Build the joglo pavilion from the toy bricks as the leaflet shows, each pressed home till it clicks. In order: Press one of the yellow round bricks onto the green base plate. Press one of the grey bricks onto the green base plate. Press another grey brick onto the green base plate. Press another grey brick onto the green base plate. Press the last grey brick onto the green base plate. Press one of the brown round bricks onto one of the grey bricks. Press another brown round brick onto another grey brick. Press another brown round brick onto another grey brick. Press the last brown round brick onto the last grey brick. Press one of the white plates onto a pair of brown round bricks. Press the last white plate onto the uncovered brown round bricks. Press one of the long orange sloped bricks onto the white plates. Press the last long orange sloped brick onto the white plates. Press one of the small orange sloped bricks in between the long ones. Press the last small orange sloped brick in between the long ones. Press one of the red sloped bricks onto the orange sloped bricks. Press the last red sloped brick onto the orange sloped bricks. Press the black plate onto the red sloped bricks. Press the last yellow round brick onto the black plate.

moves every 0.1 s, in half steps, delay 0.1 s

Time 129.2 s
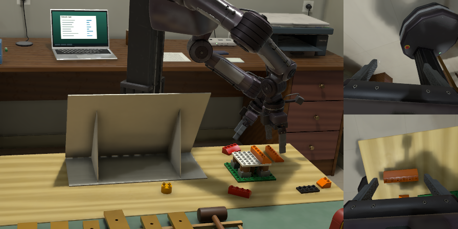C520 R600677663517599503520500402109e558569604 L582713773450587499483490402110e534617759

R497538499
R497522499
R497510499
hold
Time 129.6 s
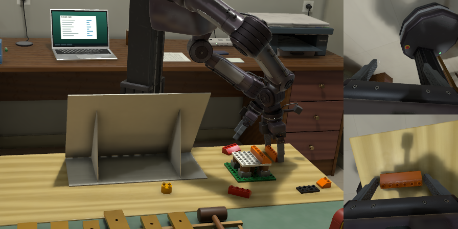C520 R600684664517598504519500402109e558572607 L582713773450587499483490402110e534617759

hold
R500498500500500500460
R500498500500500500460
R497498499500500500460
hold
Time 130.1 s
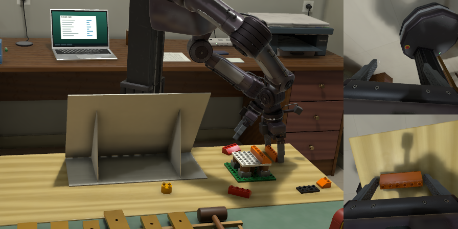C520 R600685664517598504519500402109e558573607 L582713773450587499483490402110e534617759

R499500498500500500460
R500500500500500500490
R498500501500500500490
R497500499500500500490
hold
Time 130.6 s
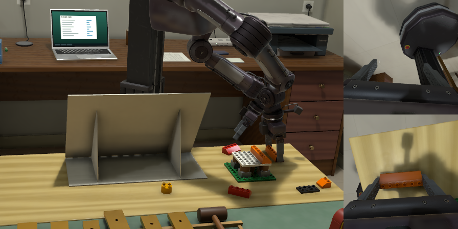C520 R600684664517598504519500402095e558573607 L582713773450587499483490402110e534617759

hold
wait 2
R497480499
R497458499
R499434498500504500500
